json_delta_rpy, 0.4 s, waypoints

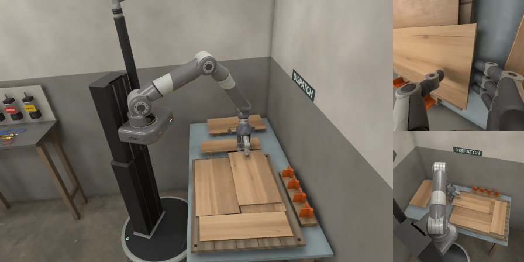R 556 264 82, 16 -44 -88, -30 83 -47, 66, tips 0 -45 176, 30 44 178, 0 44 178, -30 44 178. Base. Camera 772 -969 1041, -33 78 -53, 94 34 -9

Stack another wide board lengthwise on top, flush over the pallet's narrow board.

{"arm": {"position": {"x": -1.7, "y": 5.5, "z": 12.1}, "rotation": {"roll": 7.4, "pitch": 2.6, "yaw": 0.1}, "thumb": {"thumb_x": 0.0, "thumb_y": -0.1, "thumb_z": 0.4}, "index": {"index_x": 0.0, "index_y": -1.2, "index_z": 0.3}, "middle": {"middle_x": 0.0, "middle_y": -1.0, "middle_z": 0.3}, "ring": {"ring_x": 0.0, "ring_y": -1.0, "ring_z": 0.3}}}
